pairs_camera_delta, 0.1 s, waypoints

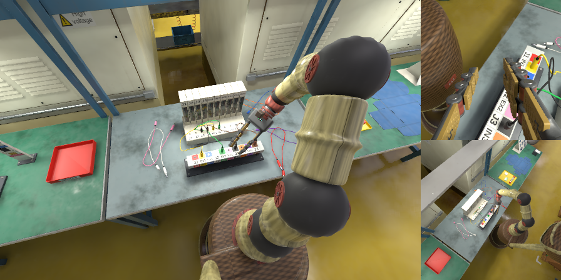R 121 30 764, -61 75 25, -69 -66 31, 39. Base. Camera 923, 0 -52 -86

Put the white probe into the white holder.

position x=-39 y=+13 z=-7 rotation rx=+7.4 ry=-9.3 rz=-21.5 | base forward=+1 left=+0 turn_left=+0.0
